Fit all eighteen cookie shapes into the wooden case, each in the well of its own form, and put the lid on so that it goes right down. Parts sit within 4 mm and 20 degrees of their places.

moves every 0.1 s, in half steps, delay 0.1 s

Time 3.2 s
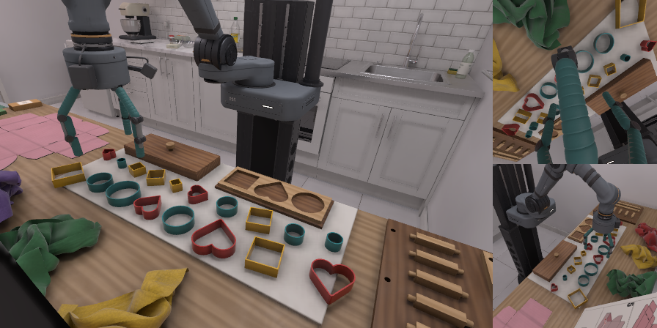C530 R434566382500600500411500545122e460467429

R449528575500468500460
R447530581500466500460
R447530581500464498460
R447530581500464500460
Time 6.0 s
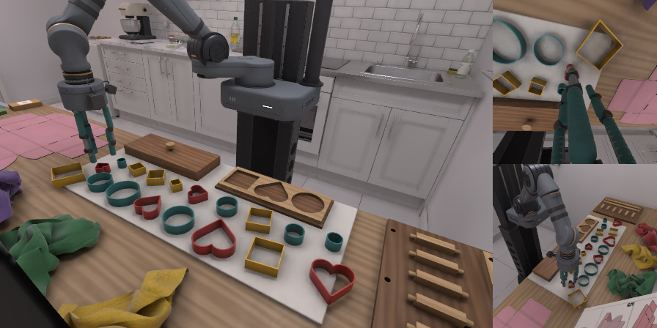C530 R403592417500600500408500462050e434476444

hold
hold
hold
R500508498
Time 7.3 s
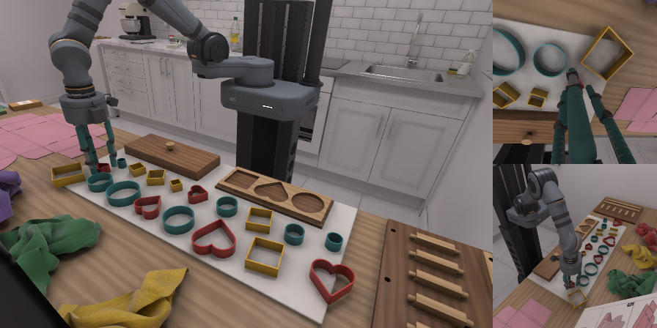C530 R403598415500600500407500463050e432480441

hold
hold
hold
hold
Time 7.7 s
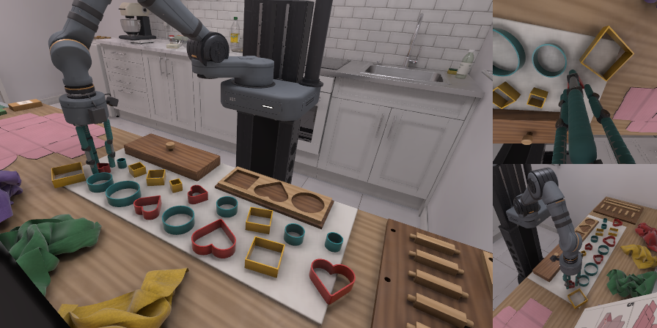C530 R403598415500600500407500463040e432480441

hold
R500500500500500500495
hold
R500496500
R500474500
R506450500
R532438496500506500500
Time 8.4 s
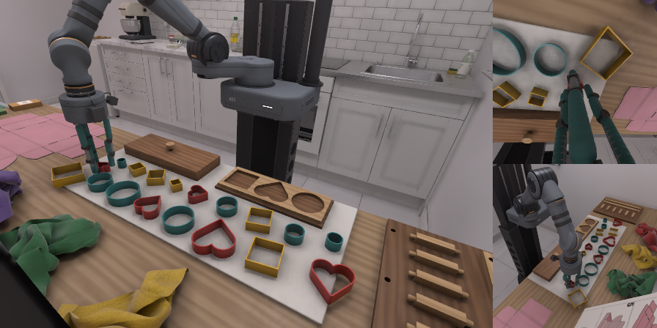C530 R403594415500600499407500463040e435477443

R562442491502512500500
R586460485502522500500
R598482481502530500500
R604494482502534498500
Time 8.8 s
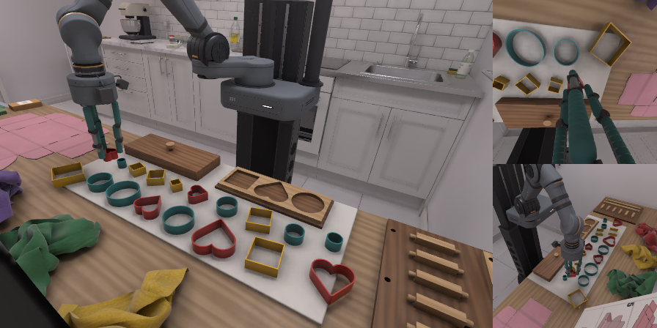C530 R417584413499600499403499474040e448467443

R606500482500536498500
R606500482500536498500
R604500484500536498500
R602500481500536498500
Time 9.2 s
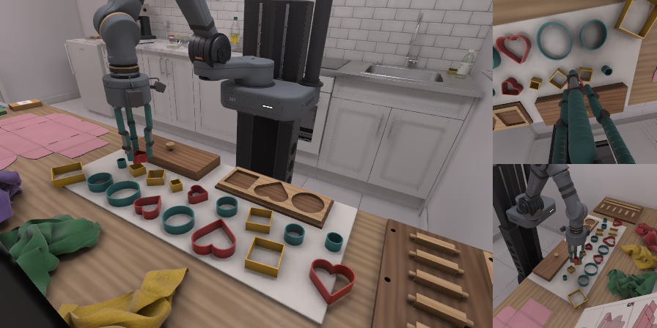C530 R439583409499600500400499500040e461463440

R604502482500536498500
R604500482502536500500
R604500484502536500500
R602500483500536498500e556496487
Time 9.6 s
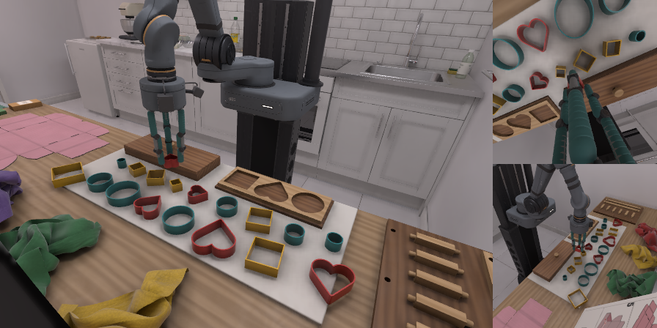C530 R462584405499600500404499527040e475460435

R604502484500538498500e550500491
R604500482500538498500e548502489
R604500482498536498500e546502489
R604500482498536498500e548506487
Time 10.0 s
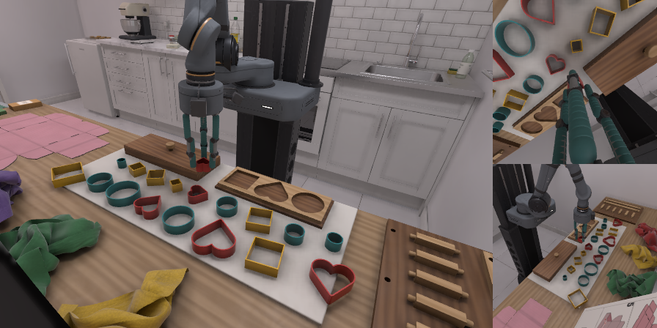C530 R484584401499600500414499552040e486460432

R604500482500536498500e552506483
R604500482500536498500
R604502482500536498500
R598504481500536498500
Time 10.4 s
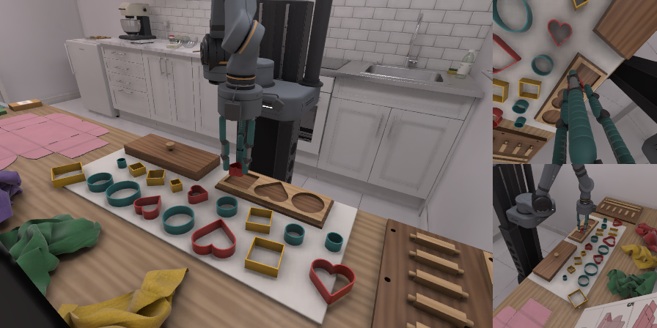C530 R506584397499600500431499572040e499461428

R588508483500534500500
R566516489500526500500
R542522493498516498500
R518516496
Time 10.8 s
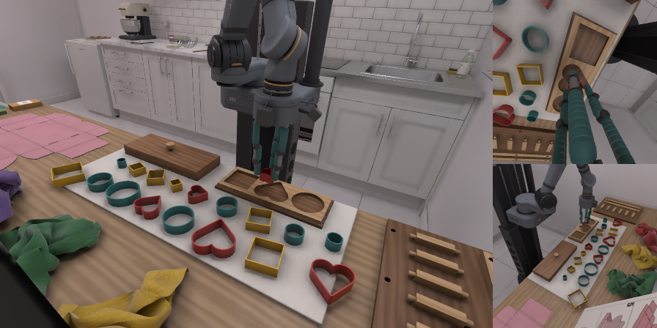C530 R524586394499600501448499585040e510464422

hold
R500500500500500500500
hold
hold
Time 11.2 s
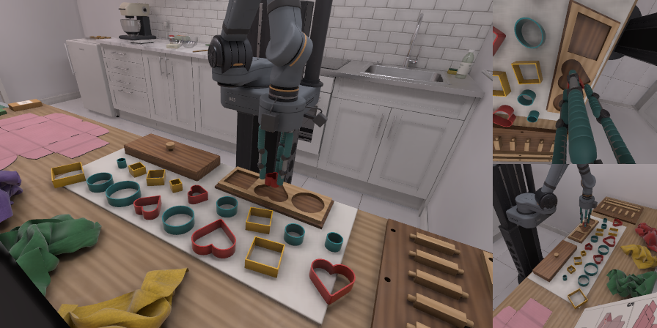C530 R525588394500600500450500586040e510464421

R502502500498500498500
R504504502496500496500
R504506502
R502510500
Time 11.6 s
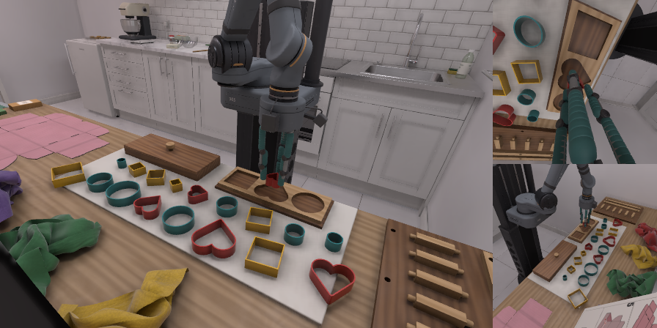C530 R525589394501600499450502586040e510464422

R500520500
R500528500
R500528500
R500524500
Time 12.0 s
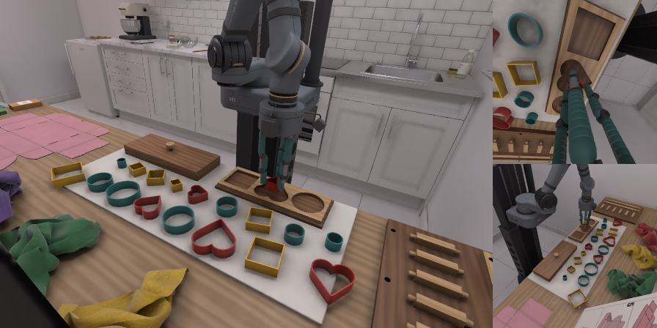C530 R526593394501600499450502586040e512467418

R500516500
R500510500500500500510
R500504502500500500507
R500502500
